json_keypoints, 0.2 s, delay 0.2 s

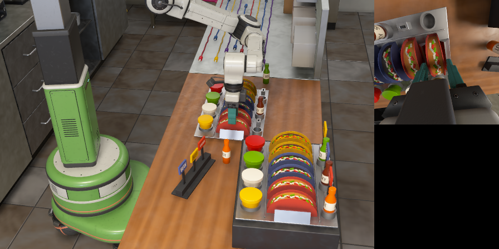R 591 -319 900, -1 0 -100, -22 -98 0, 45. Base. Camera 440 -1820 1917, -1 82 -57, 100 -2 -4
{"arm": {"points": [592.1, -318.1, 1020.4, 598.5, -286.8, 900.2, 584.3, -350.4, 900.5]}, "base": [0.0, 0.0, 0.000]}

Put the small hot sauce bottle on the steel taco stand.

{"arm": {"points": [581.8, -362.9, 1063.4, 588.3, -331.5, 943.3, 574.1, -395.1, 943.6]}, "base": [0.1, -0.1, 0.000]}
